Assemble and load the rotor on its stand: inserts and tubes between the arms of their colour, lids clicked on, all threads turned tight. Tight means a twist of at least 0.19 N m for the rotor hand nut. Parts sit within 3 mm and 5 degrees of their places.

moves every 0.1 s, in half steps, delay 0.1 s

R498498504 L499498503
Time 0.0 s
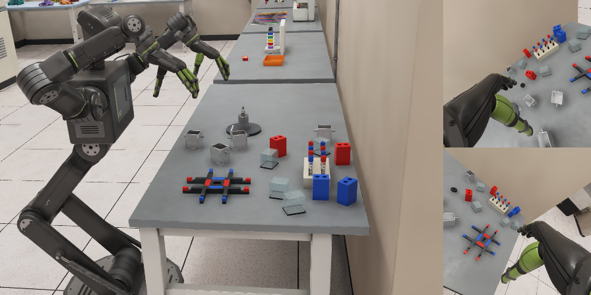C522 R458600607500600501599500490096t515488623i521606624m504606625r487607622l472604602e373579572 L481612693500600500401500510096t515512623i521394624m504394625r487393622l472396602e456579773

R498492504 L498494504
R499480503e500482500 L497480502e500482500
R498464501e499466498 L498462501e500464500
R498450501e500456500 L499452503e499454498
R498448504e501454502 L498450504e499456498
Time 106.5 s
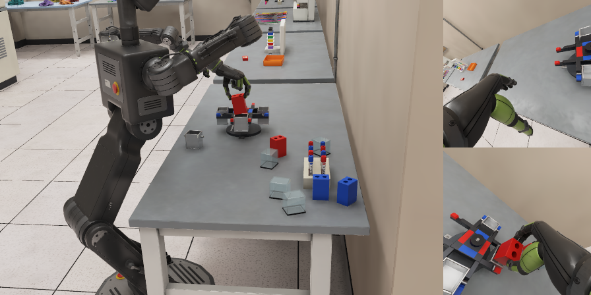C522 R507641730514599497598486488043t515515624i524574625m506573625r490543556l478542551e515569676 L464637796501600500415500447096t515512623i521394624m504394625r487393622l472396602e370593811

R499508498
R496506498
R494504499501500502500
R501504497502500511500i500493499
R511506495504500521500
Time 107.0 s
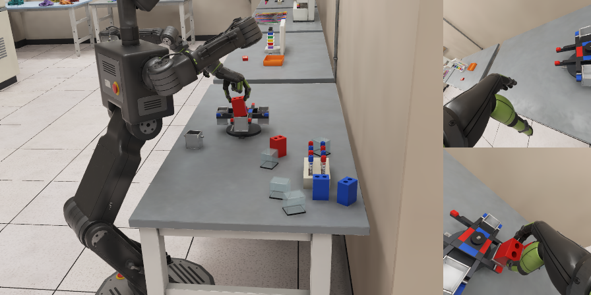C522 R507644730514599497598486488043t515515624i524574625m506573625r490543556l478542551e515571677 L464637796501600500415500447096t515512623i521394624m504394625r487393622l472396602e370593811

R517514494504500524500
R514526493502500518500
R508536495
R503544498501500502500
R501542497
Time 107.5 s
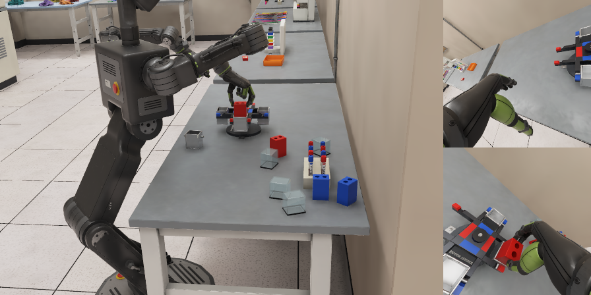C522 R510650729498600498599502487044t515515624i524574625m506573625r490543556l478542551e520576670 L464637796501600500415500447096t515512623i521394624m504394625r487393622l472396602e370593811

R501534497e499516510
R499522496
R498508497
hold
hold
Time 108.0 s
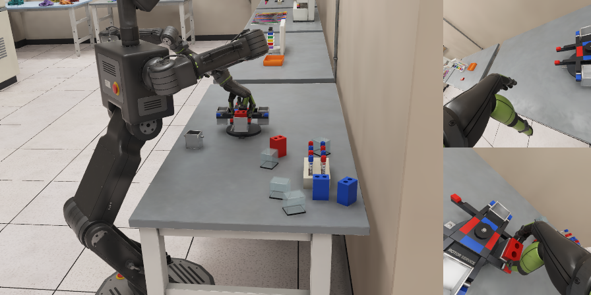C522 R510658730498600499599501487044t515515624i524574625m506573625r490543556l478542551e520580672 L464637796501600500415500447096t515512623i521394624m504394625r487393622l472396602e370593811

hold
R501498497t500517497m499490497
Rt500508500i500497500m500495499
Rt500499500i500501500m500501500
R501494497t500498500i500503500m500503500
R501480494t500496500i500505500m500505500
R507464486t500489500i500513500m500515500r500499502l500499501
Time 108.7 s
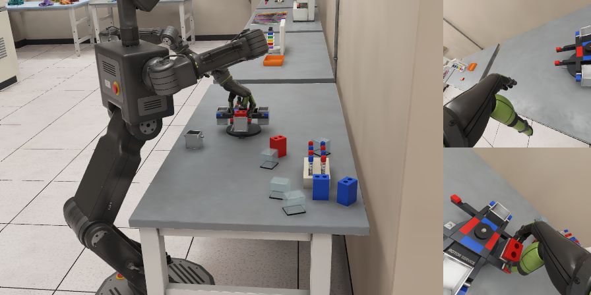C522 R510657729498600499599502487048t515512625i524576626m506576625r490543556l478542551e520580672 L464637796501600500415500447096t515512623i521394624m504394625r487393622l472396602e370593811

R525464458t500488499i500512500m500513500r500498506l501498505
R544472428t500495500r500499504l500499504
R559484407t500501500i499503500m500502500r500497504l501498504e521486393
R568490396r500498504l501498503e513488381
R569494390500502500500l501499503e505496372
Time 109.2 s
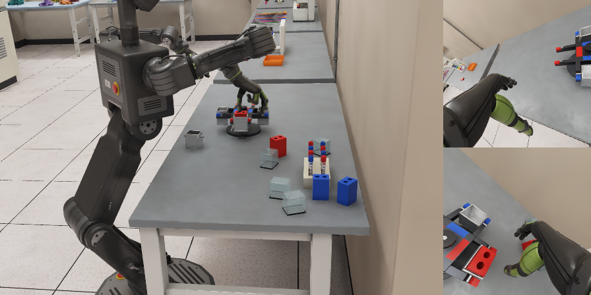C522 R521650713498600499599502487070t515503625i524589626m506589625r490540562l478539556e524575654 L464637796501600500415500447096t515512623i521394624m504394625r487393622l472396602e370593811

R568496391e496506369
R565498391r500501502l500500501e485514371
R561498389502502499500l500500501e472518370
R557500386l500500501e461532368
R553500384e451552370
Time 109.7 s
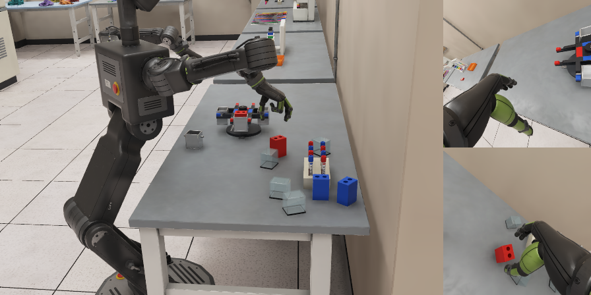C522 R540650684498600500599502486070t515504625i524589626m506589626r490540565l479539559e522577617 L464637796501600500415500447096t515512623i521394624m504394625r487393622l472396602e370593810

R548498380e439552380
R543500379500502500500
R538500379
R533498378501502497500
R528498379
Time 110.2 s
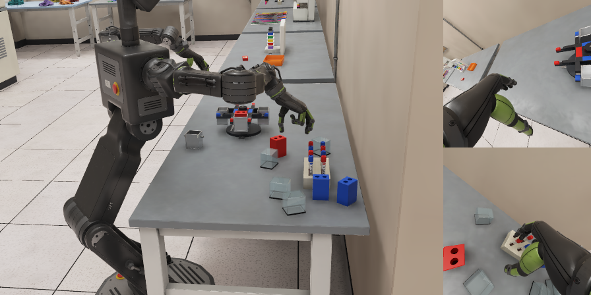C522 R554650651498600501599502485070t515504625i524589626m506589626r490540566l479539559e504591585 L464637796501600500415500447096t515512623i521394624m504394625r487393622l472396602e370593811

R525500377
R523502375500502500500
R521504379e426548467
R519510383e434544476
R517518391e450532485
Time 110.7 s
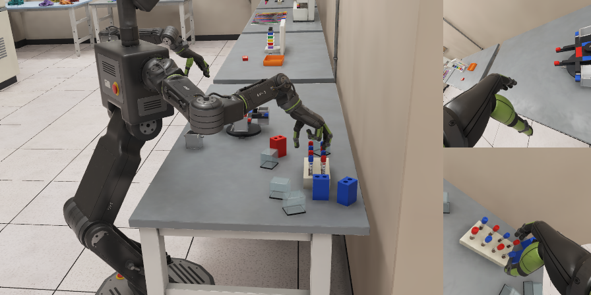C522 R561651617499600502599501484070t515504625i524589626m506589626r490540566l479539559e482605569 L464637796501600500415500447096t515512623i521394624m504394625r487393622l472396602e370593811

R515526409500500500500e466520491
R512530430
R507534455
R501536476
R500520493
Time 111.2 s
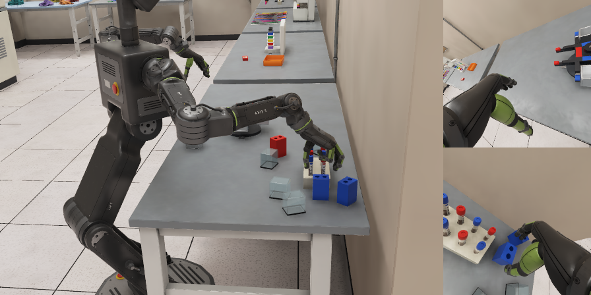C522 R565660597499600502599501484070t515504625i524589626m506589626r490540566l479539559e472611567 L464637796501600500415500447096t515512623i521394624m504394625r487393622l472396602e370593811

R499504498
hold
hold
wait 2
R499508503t500504500i500497500m500495500
R501520502
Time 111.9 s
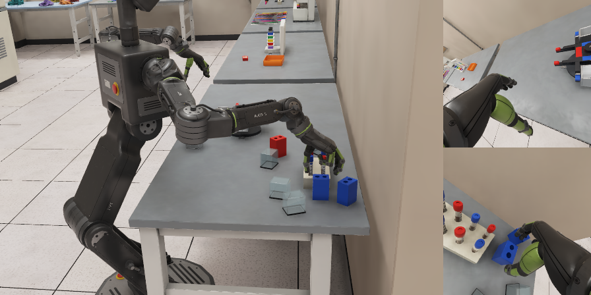C522 R565662596499600502599501484069t515504625i524589626m506589626r490540566l479539559e472611566 L464637796501600500415500447096t515512623i521394624m504394625r487393622l472396602e370593811

R500526500501502497500t500504500i500497500m500495500
R498526501t500504500i500497500m500495500
R498518501500500500500i500496500m500495500
Rt500504500m500495500e501506502
Rt500504500i500496500m500494500
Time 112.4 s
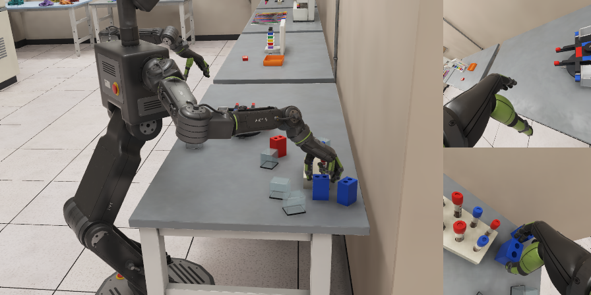C522 R566668596500600502599501483056t515510625i523583626m506580626r490540566l479539559e473610567 L464637796501600500415500447096t515512623i521394624m504394625r487393622l472396602e370593811

Rt500504500i500496500m500494500
R497498499t500504500i500496500m500494500
Rt500499500i500495500m500499500
Ri500495500
Ri500494500
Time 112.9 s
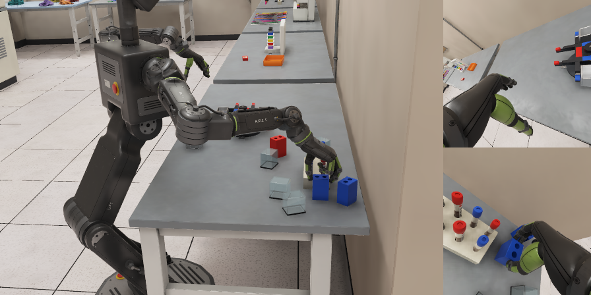C522 R566668596500600502599501483048t515513625i523577626m506575626r490540566l479539559e473611567 L464637796501600500415500447096t515512623i521394624m504394625r487393622l472396602e370593811

R498498501i500494500
R498494501i500497500
R498478501500498500500t500508499i500497499m500496499
R499456503500496500500t501516498i500495498m500493498r500500497l501501498
R497430507501490497500t501520497i499492498m500491497
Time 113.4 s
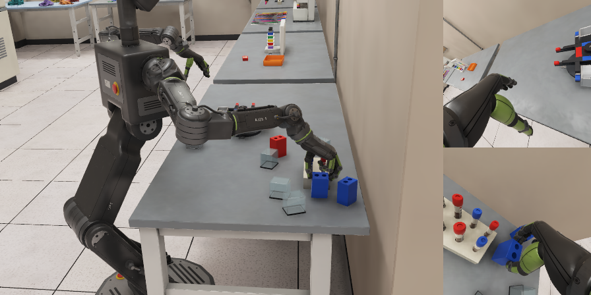C522 R566665596500600502599501484045t515513624i524573626m506574625r490540566l479539559e472611567 L464637796500600500415500447096t515512623i521394624m504394625r487393622l472396602e370593811

R496408512501484497500i499491498r500500497l501500497e494502499
R494394528499478498500i499490498m500490497r500500497l500500498e506500501
R490390547499474498500t501518497r500500497l500500498e517494503
R483406573501472497500m499491498r500500497l500500498e526490507
R480428597501470497500
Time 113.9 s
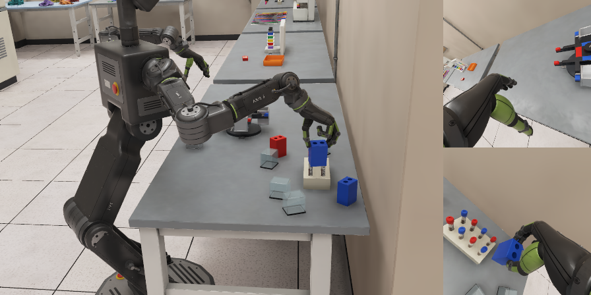C522 R564640604502600502600498503044t515514624i524573625m507573625r490540561l479540555e473610567 L464637796500600500415500447096t515512623i521394624m504394625r487393622l472396602e370593811

R476460613501468497500r500501497l500501498
R474484622502466496500
R473494623502464496500
R473496623502464496500r499501498l500501498
R474498622502464496500
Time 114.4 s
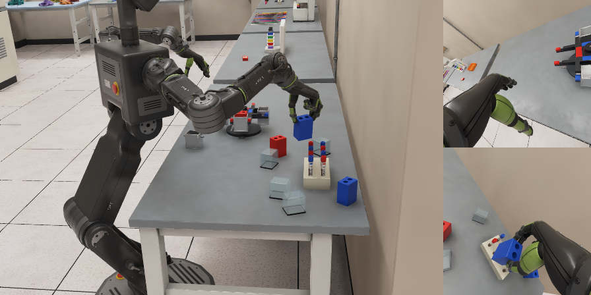C522 R557632636504600504593495535043t515514624i524573625m506573625r490541558l479541553e482604569 L464637796500600500415500447096t515512623i521394624m504394625r487393622l472396602e370593811

R473498623503462498500
R473498623503460498500t502519497r500502499
R473496623504462495500
R473496623504462495500e563458552
R474498622505462497500e565452563
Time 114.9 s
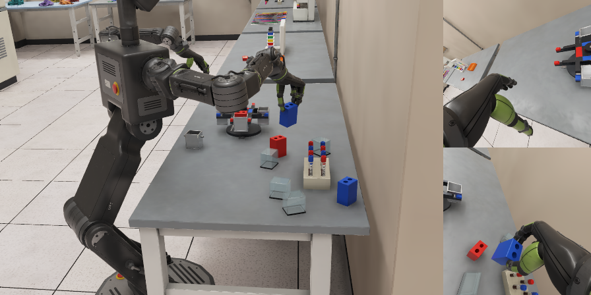C522 R549633671505600508574491566043t516514624i524573625m506573625r490543556l478541551e498594579 L464637796500600500415500447096t515512623i521394624m504394625r487393622l472396602e370593811

R476496621505464497500
R473498620505464497500
R474498622505464497500
R475500623503466498500
R476502621503470498500e548476600
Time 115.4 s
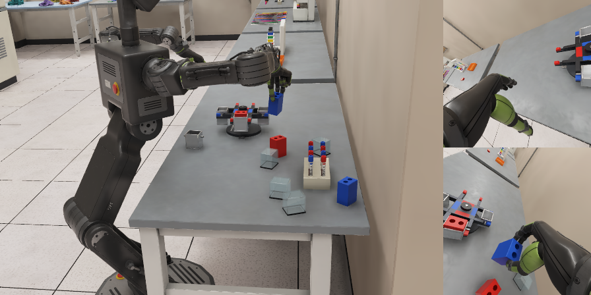C522 R541633705504599512547487588043t516514624i524573625m506573625r490543556l478541551e515583600 L464637796500600500415500447096t515512623i521394624m504394625r487393622l472396602e370593811

R476502621506470498500e541482607
R478504612506474498500e532492601
R480508601503478498500e525500596
R482508586503482498500e517504584
R485512569503486498500
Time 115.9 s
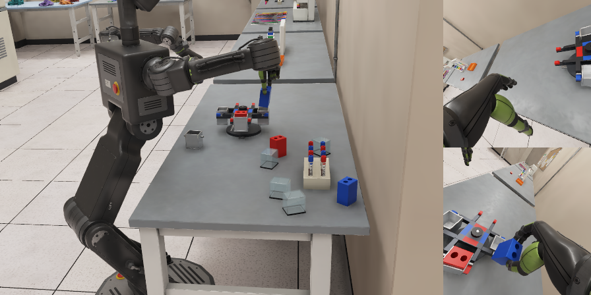C522 R534635736501599515523485596043t516514624i524573625m506573625r490543556l478541551e525579628 L464637796500600500415500447096t515512623i521394624m504394625r487393622l472396602e370593811

R492516546503492498500
R494518528503494501500
R498510511t500519497m500491497
hold
hold
